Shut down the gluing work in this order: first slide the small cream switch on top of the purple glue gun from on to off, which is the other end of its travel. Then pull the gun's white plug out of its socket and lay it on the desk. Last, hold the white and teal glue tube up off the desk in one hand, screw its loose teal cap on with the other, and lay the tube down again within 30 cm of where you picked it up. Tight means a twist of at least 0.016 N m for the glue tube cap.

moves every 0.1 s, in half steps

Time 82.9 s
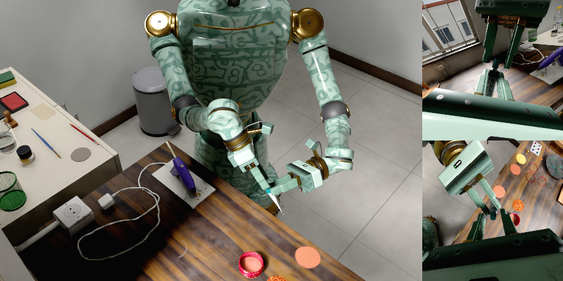C545 R529713431551580468497465406035e473709502 L529717429409510459469549581020e595730520

L499498503500500500500
R495492504497494503500
R487478511489484506500
R475466514484476509500
R464462512482472510500
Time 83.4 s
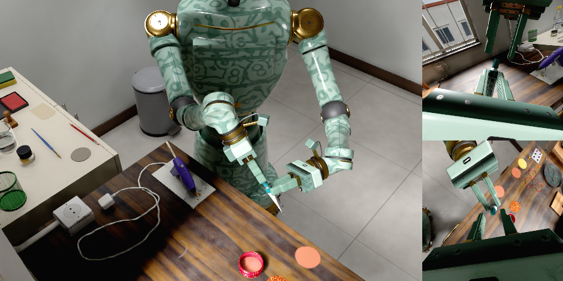C545 R526709433551580468507459409035e471709502 L529717429409510460469549582020e595730520

R456462508483472512500
R449462506483472512500
R441462505483472512500 L497502503501502496500
R431464502482472510500 L490510508502504487500
R425468497482472510500 L482518510503508478500
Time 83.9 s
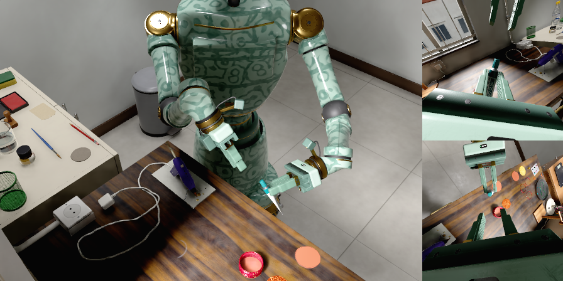C545 R509699434552579468536446424035e463706499 L528719430409516462474550583020e596729519

R423468496483472512500e441482486 L477524514504512469500
R425468497483472512500e432476487 L476528516505512465500
R428470499483472512500e427474490 L476528516507512464500
R434472499484472509500e434474492 L477528518507514464500
R442474498484472509500e446476495 L478528518505514465500
